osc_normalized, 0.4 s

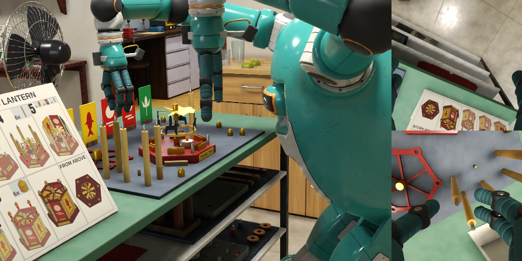R 540 -16 178, -4 4 -100, -54 84 6, 40, tips 0 -29 145, 12 28 146, -12 28 146. L 327 354 254, 0 1 -100, 11 99 1, 126, tips 0 75 145, 12 -74 147, -12 -74 147. Base. Camera 355 1257 445, 0 -97 -26, -100 1 -4

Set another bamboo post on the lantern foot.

[0.030, 0.028, -0.010, 0.000, 0.000, -0.007, 0.36, 0.000, 0.000, 0.000, 0.000, 0.000, 0.000, 0.000, 0.000, 0.000, 0.000, 0.000, 0.000, 0.000, 0.000, 0.000, -1.00, 0.000, 0.000, 0.000, 0.000, 0.000, 0.000, 0.000, 0.000, 0.000, 0.000, 0.000, 0.000]
